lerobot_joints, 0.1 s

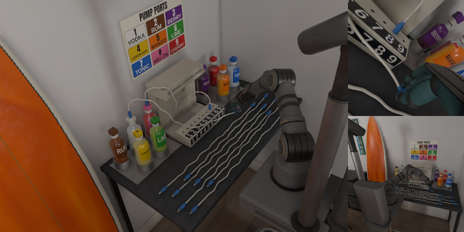R joints 51 54 12 84 28 10 -56, 509 -342 38, -2 -6 -100, 95 -30 0, 7, tips 13 28 104, 20 47 105, 6 49 106. Torso joints 577. Base. Camera -172 797 1072, 56 -55 -62, -75 -65 -11
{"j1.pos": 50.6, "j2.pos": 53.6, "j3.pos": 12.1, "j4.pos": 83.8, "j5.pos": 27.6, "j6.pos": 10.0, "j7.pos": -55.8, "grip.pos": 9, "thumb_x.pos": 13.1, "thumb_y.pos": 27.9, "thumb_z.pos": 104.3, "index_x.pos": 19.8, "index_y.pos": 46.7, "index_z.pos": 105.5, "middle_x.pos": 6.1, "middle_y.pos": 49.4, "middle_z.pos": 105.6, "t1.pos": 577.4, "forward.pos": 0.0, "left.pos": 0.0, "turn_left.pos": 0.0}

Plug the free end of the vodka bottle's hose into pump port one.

{"j1.pos": 50.4, "j2.pos": 53.3, "j3.pos": 11.9, "j4.pos": 83.8, "j5.pos": 27.6, "j6.pos": 10.3, "j7.pos": -55.7, "grip.pos": 0, "thumb_x.pos": 15.1, "thumb_y.pos": 49.0, "thumb_z.pos": 95.7, "index_x.pos": 17.8, "index_y.pos": 37.0, "index_z.pos": 101.6, "middle_x.pos": 4.4, "middle_y.pos": 39.0, "middle_z.pos": 101.0, "t1.pos": 577.4, "forward.pos": 0.1, "left.pos": 0.0, "turn_left.pos": 0.0}
